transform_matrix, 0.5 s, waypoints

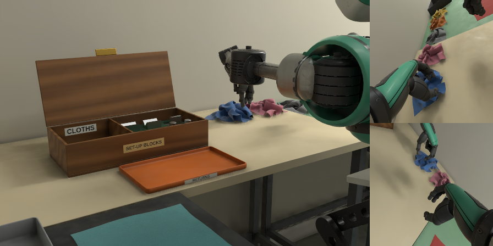R 506 -249 112, -1 -1 -100, 94 34 -1, 35, tips 15 22 124, 23 72 125, 6 72 125, -10 40 66, -21 40 59. L 682 -52 80, 2 -4 -100, -47 88 -5, 30, tips 15 -24 124, 24 -69 125, 7 -70 125, -10 -41 66, -21 -39 59. Base. Camera -514 946 434, 82 -50 -27, -52 -85 -1
right matrix: -0.342 0.940 -0.006 0.506 0.940 0.342 -0.010 -0.249 -0.007 -0.009 -1.000 0.112; gripper: 0.035; thumb: 0.015 0.022 0.124; index: 0.023 0.072 0.125; middle: 0.006 0.072 0.125; ring: -0.010 0.040 0.066; little: -0.021 0.040 0.059
left matrix: -0.880 -0.474 0.019 0.682 -0.475 0.879 -0.044 -0.052 0.005 -0.048 -0.999 0.080; gripper: 0.030; thumb: 0.015 -0.024 0.124; index: 0.024 -0.069 0.125; middle: 0.007 -0.070 0.125; ring: -0.010 -0.041 0.066; little: -0.021 -0.039 0.059
base: 0.000 0.000 0.000

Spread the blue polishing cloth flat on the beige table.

right matrix: -0.400 0.917 0.013 0.519 0.917 0.400 0.006 -0.235 0.001 0.014 -1.000 0.108; gripper: 0.018; thumb: 0.016 0.031 0.123; index: 0.023 0.068 0.125; middle: 0.007 0.067 0.124; ring: -0.010 0.040 0.065
left matrix: -0.875 -0.484 0.018 0.677 -0.484 0.874 -0.043 -0.035 0.005 -0.047 -0.999 0.090; gripper: 0.035; thumb: 0.015 -0.021 0.124; index: 0.024 -0.072 0.125; middle: 0.007 -0.073 0.125; ring: -0.010 -0.041 0.065
